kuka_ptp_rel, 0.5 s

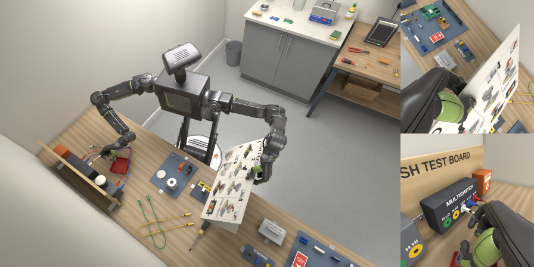R joints 75 57 -107 118 15 -99 170, 496 -344 111, 67 -6 -74, 8 -99 15, 14, tips 18 26 106, 17 67 108, 7 44 74, -10 40 66, -21 39 59. L joints 4 95 27 87 -80 93 -105, 414 505 403, 22 -66 -71, -49 -71 50, 0, tips 22 -46 121, 23 -59 124, 6 -52 122, -10 -43 56, -22 -42 51. Torso joints 440. Base. Camera 808 485 1364, -47 -24 -85, -37 93 -5

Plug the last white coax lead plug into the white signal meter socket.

R: PTP_REL {A1 -0.04, A2 0.34, A3 -0.04, A4 -0.10, A5 -0.09, A6 0.50, A7 -0.01}
R: GRIP(14.3)
L: PTP_REL {A1 -0.02, A2 0.22, A3 0.03, A4 0.48, A5 0.11, A6 -0.07, A7 0.51}
SET_base({forward 4.2, left 39.3, turn_left 2.49})
